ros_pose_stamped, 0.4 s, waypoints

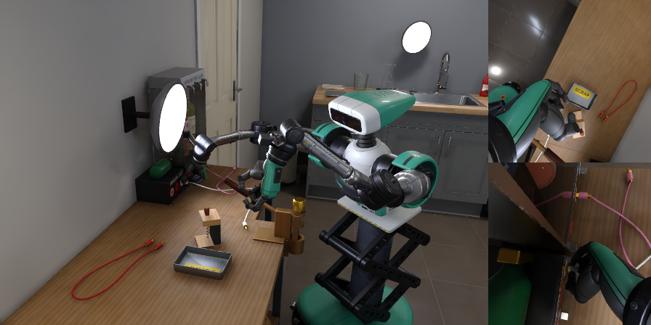R 668 -432 38, 69 -11 -72, -67 -47 -57, 0, tips 13 39 104, 18 60 108, 6 46 62, -11 44 56, -22 42 51. L 731 140 250, 46 -71 -54, -3 -62 79, 12, tips 18 -28 107, 17 -66 107, 6 -43 74, -10 -40 66, -21 -39 60. Base. Camera 1223 957 720, -49 -79 -37, -86 52 2
right_pose: {position: {x: 0.6675, y: -0.4323, z: 0.0380}, orientation: {x: -0.786, y: 0.492, z: -0.346, w: 0.146}}
right_gripper: {position: 0.0000}
right_thumb: {thumb_x: 0.0130, thumb_y: 0.0387, thumb_z: 0.1036}
right_index: {index_x: 0.0181, index_y: 0.0604, index_z: 0.1075}
right_middle: {middle_x: 0.0063, middle_y: 0.0457, middle_z: 0.0622}
right_ring: {ring_x: -0.0106, ring_y: 0.0436, ring_z: 0.0556}
right_little: {little_x: -0.0221, little_y: 0.0423, little_z: 0.0506}
left_pose: {position: {x: 0.7308, y: 0.1399, z: 0.2502}, orientation: {x: 0.872, y: 0.090, z: 0.221, w: 0.428}}
left_gripper: {position: 0.0123}
left_thumb: {thumb_x: 0.0176, thumb_y: -0.0276, thumb_z: 0.1066}
left_index: {index_x: 0.0175, index_y: -0.0664, index_z: 0.1074}
left_middle: {middle_x: 0.0064, middle_y: -0.0435, middle_z: 0.0738}
left_ring: {ring_x: -0.0097, ring_y: -0.0404, ring_z: 0.0663}
left_little: {little_x: -0.0215, little_y: -0.0386, little_z: 0.0595}
base: {forward: 0.0000, left: 0.0000, turn_left: 0.000}

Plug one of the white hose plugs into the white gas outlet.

right_pose: {position: {x: 0.6672, y: -0.4367, z: 0.0380}, orientation: {x: -0.794, y: 0.469, z: -0.357, w: 0.150}}
right_thumb: {thumb_x: 0.0227, thumb_y: 0.0615, thumb_z: 0.0867}
right_index: {index_x: 0.0251, index_y: 0.0323, index_z: 0.0867}
right_middle: {middle_x: 0.0063, middle_y: 0.0457, middle_z: 0.0623}
right_ring: {ring_x: -0.0107, ring_y: 0.0436, ring_z: 0.0551}
right_little: {little_x: -0.0217, little_y: 0.0425, little_z: 0.0501}
left_pose: {position: {x: 0.7321, y: 0.1382, z: 0.2495}, orientation: {x: 0.872, y: 0.091, z: 0.220, w: 0.427}}
left_gripper: {position: 0.0131}
left_index: {index_x: 0.0175, index_y: -0.0663, index_z: 0.1074}
left_middle: {middle_x: 0.0064, middle_y: -0.0435, middle_z: 0.0740}
left_ring: {ring_x: -0.0097, ring_y: -0.0404, ring_z: 0.0661}
left_little: {little_x: -0.0209, little_y: -0.0387, little_z: 0.0589}
